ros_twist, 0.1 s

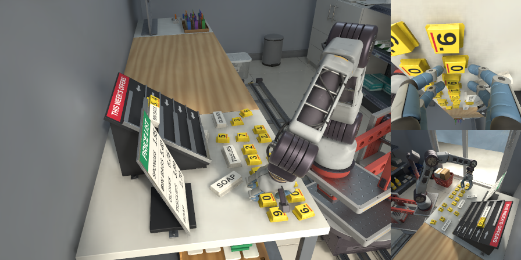R 789 137 32, -19 -44 -88, 92 -39 -1, 47, tips 18 -31 146, 18 32 147, -18 31 146, -18 -31 146. Base. Camera 1222 575 629, -38 -75 -55, -88 47 -4

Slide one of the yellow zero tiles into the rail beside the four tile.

twist: {linear: {x: 0.000, y: 0.000, z: 0.000}, angular: {x: 0.00, y: 0.00, z: 0.00}}
gripper: {position: 0.027}
thumb: {thumb_x: 0.000, thumb_y: 0.035, thumb_z: 0.001}
index: {index_x: 0.000, index_y: -0.033, index_z: 0.000}
middle: {middle_x: 0.000, middle_y: -0.022, middle_z: 0.001}
ring: {ring_x: 0.000, ring_y: 0.032, ring_z: 0.000}
cmd_vel: {linear: {x: 0.000, y: 0.000}, angular: {z: 0.00}}
